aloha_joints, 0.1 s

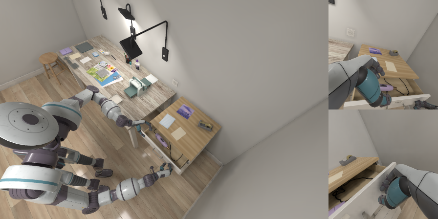R joints 37 8 -25 81 -150 32 -134, 788 49 712, 20 77 -61, 97 -24 1, 14, tips 21 41 153, 30 75 155, 6 75 155. L joints 12 59 -18 133 0 -57 126, 593 285 910, 57 -52 -64, -67 -75 1, 65, tips 22 -15 153, 30 -100 155, 5 -101 154. Torso joints 492. Camera 681 -316 2176, 5 56 -83, 100 0 6
[0.217, 1.031, -0.322, 2.328, -0.002, -0.987, 2.199, 0.54, 0.022, -0.015, 0.153, 0.030, -0.100, 0.155, 0.005, -0.101, 0.154, 0.651, 0.147, -0.429, 1.406, -2.614, 0.558, -2.331, 0.12, 0.021, 0.041, 0.153, 0.030, 0.075, 0.155, 0.006, 0.075, 0.155, 0.492]

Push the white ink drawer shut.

[0.215, 1.030, -0.323, 2.326, -0.003, -0.983, 2.199, 0.54, 0.022, -0.015, 0.153, 0.030, -0.100, 0.155, 0.006, -0.100, 0.154, 0.707, 0.084, -0.428, 1.307, -2.633, 0.532, -2.340, 0.13, 0.021, 0.041, 0.153, 0.030, 0.079, 0.156, 0.006, 0.075, 0.155, 0.492]
